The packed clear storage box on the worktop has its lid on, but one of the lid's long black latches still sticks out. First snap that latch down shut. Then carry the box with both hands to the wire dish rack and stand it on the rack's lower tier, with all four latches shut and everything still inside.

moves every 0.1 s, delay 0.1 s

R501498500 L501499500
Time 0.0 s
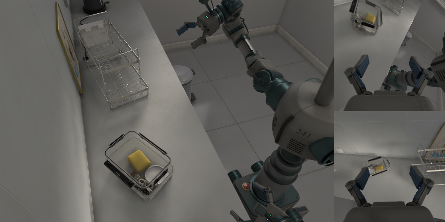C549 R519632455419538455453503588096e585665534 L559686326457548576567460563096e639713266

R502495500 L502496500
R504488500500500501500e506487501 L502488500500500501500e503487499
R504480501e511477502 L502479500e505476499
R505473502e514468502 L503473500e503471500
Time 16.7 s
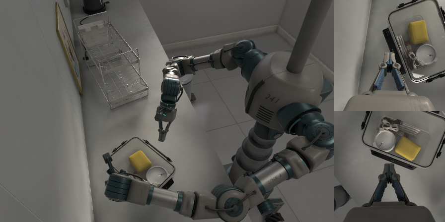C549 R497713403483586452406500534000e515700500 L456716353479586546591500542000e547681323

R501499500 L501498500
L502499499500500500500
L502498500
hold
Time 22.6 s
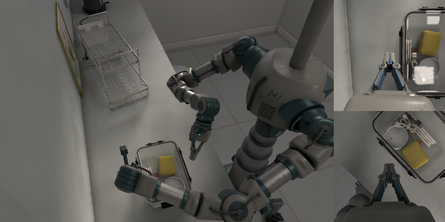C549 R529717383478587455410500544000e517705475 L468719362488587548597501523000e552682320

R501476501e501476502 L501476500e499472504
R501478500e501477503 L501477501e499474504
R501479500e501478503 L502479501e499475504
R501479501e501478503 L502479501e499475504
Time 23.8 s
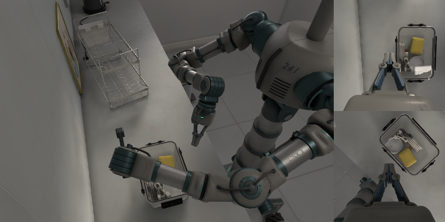C549 R529694383478587455410500544000e519678477 L468696361488587548597500523000e553653321

L501497501500500500500
hold
R490503504497497501500 L508501499504498501500
R470511509493491502500 L520508493510493504500
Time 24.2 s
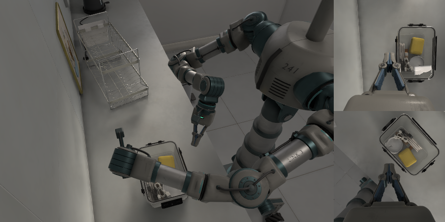C549 R529694383478587455410500544000e519679477 L468696361489587549597500523000e553653321

R456517513490488503500 L529514489514490506500
R453518515488487503500 L532514488515490507500
R452518516488486503500 L532514488516490507500
R451519516488486503500 L531514488516490507500
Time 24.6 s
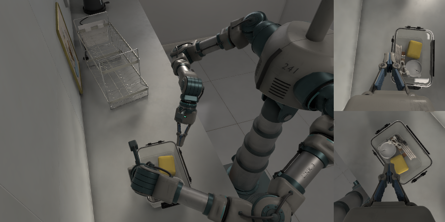C549 R512701387484580442404502529000e522678496 L478701358475576560594503535000e569664306

R454517515487487503500 L531515487516490507500
R458516515487487504500 L531515486516489506500
R468511513487492505500 L529514488515489506500
R478508512486500505500 L528513489515490507500
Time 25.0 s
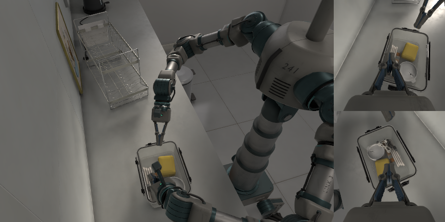C549 R493709393494567426400501509000e525677508 L491708352458557570587502550000e592675297

R489505511484506505500 L524510489515490509500
R496502510484508505500 L517506489513489510500
R501501509484508504500 L512504490511489511500
R501500509484508504500 L509502491511489512500
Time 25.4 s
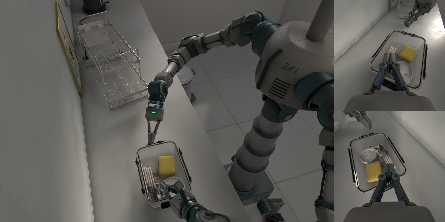C549 R486711398487549414401497514000e532681515 L501713347441537572577501563000e611683296

R501500508484508505500 L507501491511489512500
R502501508484508505500 L506500491510488512500
R502501508484508504500 L506500491510488513500
R502500508485508504500 L507500490511488513500
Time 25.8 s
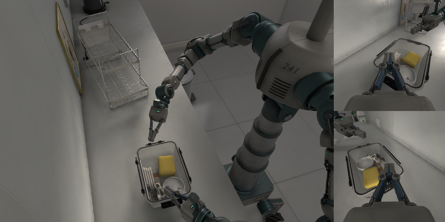C549 R486712401474526407404495526000e542687519 L504714343425515564565503576000e624693304

R502500507485508504500 L507501490511488512500
R501500508484508504500 L507501491510489512500
R501501508484508505500 L506501492507487508500
R502501508484509505500 L505502493503484501500
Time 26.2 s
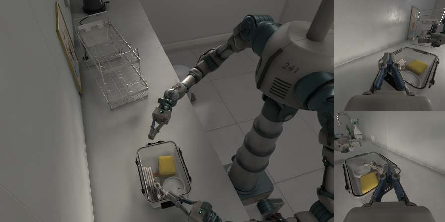C549 R486712405462504407407497538000e563704512 L507714339415491551551501586000e631706320

R502500507488511503500 L504502494501483495500
R501501507496514499500 L504503495500483493500
R500502506503516496500 L504503496499483493500
R501502506505517495500 L504502496498482493500
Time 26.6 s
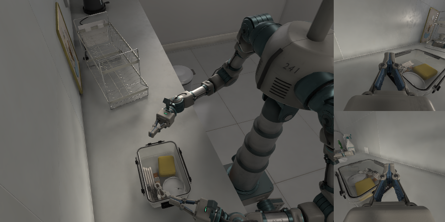C549 R486714409447489416415500553000e581714500 L509716336405494529529497596000e639708327

R501501506505518495500 L503502496498482493500
R501501507504517495500 L504502496499483493500
R500502508505517495500 L504502496499483492500
R500503508505518495500e486495505 L504502495499483492500e495496491
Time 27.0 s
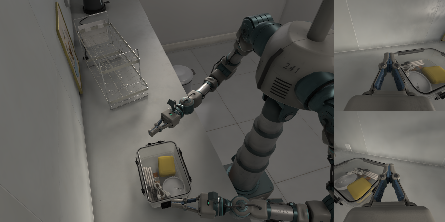C549 R486715411427500431431502573000e577709509 L510718334400505504504498600000e643705323

R500503507505518494500e497503493 L504502496499487494500e496502501
R502502506505517494500 Le497502501
R502501505505513496500 L501499500500498500500
hold
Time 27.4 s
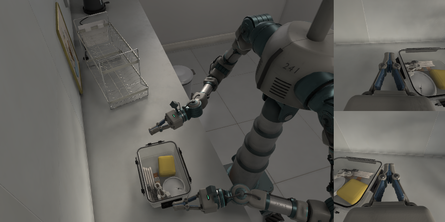C549 R486717414413511453453501588000e574709509 L511719332402514486486500599000e642705321

hold
hold
hold
hold
R503508501500502500500 L501509499500501500500
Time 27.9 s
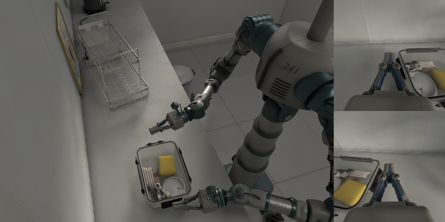C549 R486717414410514458457499590000e575710507 L511719332402513485485500599000e642705321

R505518501500504500500 L500520497500503500500
R505522499 L500524500
R503520496 L500521505
R503515493 L499516509
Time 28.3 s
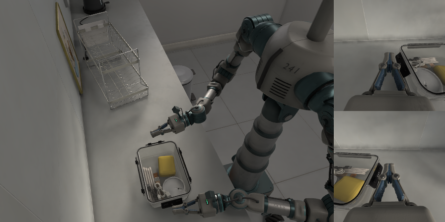C549 R487724414409514461460499592000e579712504 L511726331402513488488500599000e642707326

R504509491 L498509511
R504505490 L498504511
R503502491 L498502510
R503501492 L498501509
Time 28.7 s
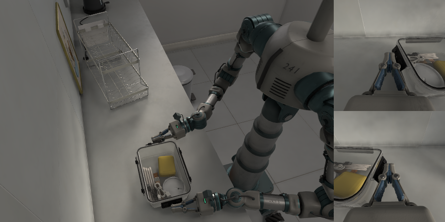C549 R488729410409513461461499592000e580714499 L510732335402513488488500599000e642711334

R503500492499500500500 L499500510
R504501491 L499500511
R504500491 L498500511
hold
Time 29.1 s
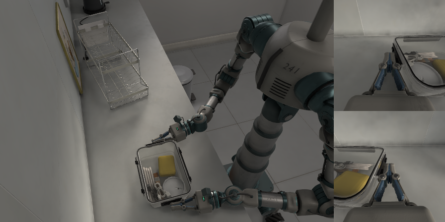C549 R489731408409513462461500592000e581715497 L509733337402514487487500599000e641712336

hold
hold
R503495494 L500495508
R503491494 L500492508
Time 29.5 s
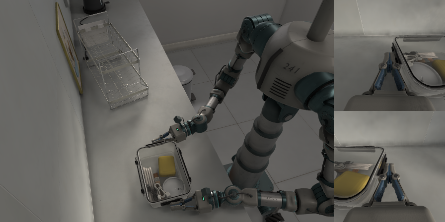C549 R489731408409513462462500592000e581715496 L509733337402513487487500599000e641712337

R503486494500499502500 L500486507500501502500
R504482495499499504500 L500482508499501504500
R508476498498499504500 L505476511499501504500
R513471501 L510471515500501503500
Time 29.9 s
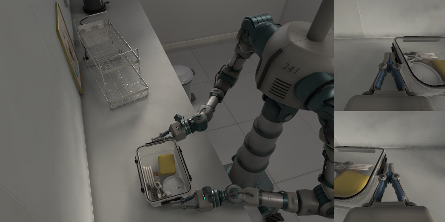C549 R489727408408511462461499592000e581715497 L510729337402511487487500599000e641712336

R516470504499499502500 L513470517500500503500
R517473506499499503500 L515472519499500503500
R520477508499498502500 L519477521
R523481510 L522481523500500501500
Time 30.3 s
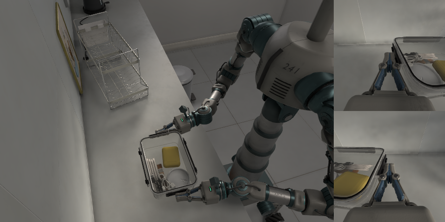C549 R494716412408508461461500592000e583713503 L515718341401508486486500599000e646709332

R526484512500498501500 L525484525
R526487512 L525486525
R518491506 L516491518
L505495510
